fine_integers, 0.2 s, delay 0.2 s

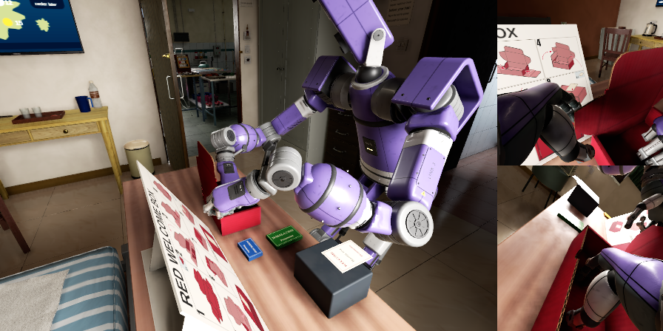R 522 -121 778, 13 0 -99, 12 99 1, 51, tips 15 15 125, 24 82 125, 7 80 125, -10 40 66. L 594 48 883, -10 -55 -83, -98 18 -1, 48, tips 15 -15 125, 24 -79 125, 6 -78 126, -10 -40 66. Base. Camera 762 561 1254, -37 -82 -43, -91 42 -2
52186,-12084,77826,1833,30097,55,5121,1543,1466,12457,2365,8161,12540,672,8013,12527,-992,4018,6583,59413,4754,88314,16878,-20329,5204,4803,1513,-1533,12451,2402,-7874,12516,609,-7799,12566,-972,-3976,6640,0,0,0

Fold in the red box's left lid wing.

52124,-12383,76437,1680,30141,-322,5201,1443,1166,12457,2369,7775,12628,675,8007,12531,-1041,4052,6623,55881,5003,88194,17965,-19519,5421,4854,1524,-1473,12448,2399,-7879,12514,606,-7803,12562,-954,-3950,6696,-7,-23,1
